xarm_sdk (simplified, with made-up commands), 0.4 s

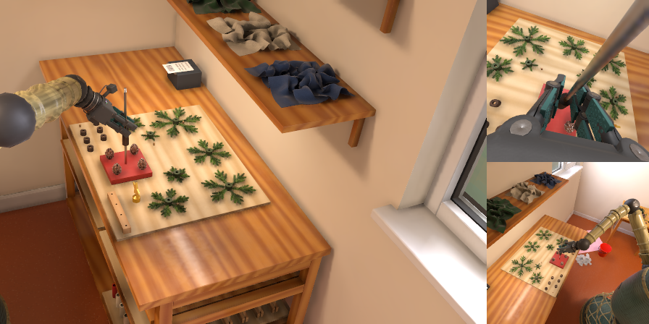R 733 100 1006, 68 18 -71, 26 -97 0, 21. Camera 699 -1456 2084, 21 77 -61, 98 -18 12
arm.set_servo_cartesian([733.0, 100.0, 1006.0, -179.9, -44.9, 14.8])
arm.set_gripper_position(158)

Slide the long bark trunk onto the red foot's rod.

arm.set_servo_cartesian([732.2, 99.4, 926.7, -179.9, -44.9, 14.8])
arm.set_gripper_position(1)
